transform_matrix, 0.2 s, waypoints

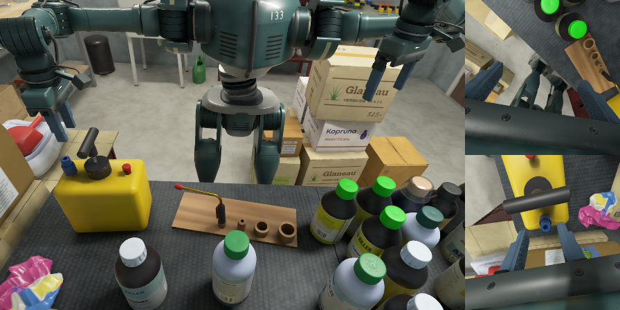R 396 -435 336, -1 0 -100, 100 8 -1, 42. L 327 307 438, 1 0 -100, 52 -85 0, 110. Base. Camera 908 -79 731, -75 5 -66, 1 100 6
right matrix: -0.079 0.997 -0.010 0.396 0.997 0.079 0.001 -0.435 0.002 -0.009 -1.000 0.336; gripper: 0.042
left matrix: 0.854 0.521 0.005 0.327 0.521 -0.854 0.002 0.307 0.006 0.001 -1.000 0.438; gripper: 0.110
base: 0.000 0.000 0.000

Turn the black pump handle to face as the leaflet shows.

right matrix: -0.459 0.889 -0.013 0.396 0.889 0.459 -0.002 -0.426 0.004 -0.013 -1.000 0.338
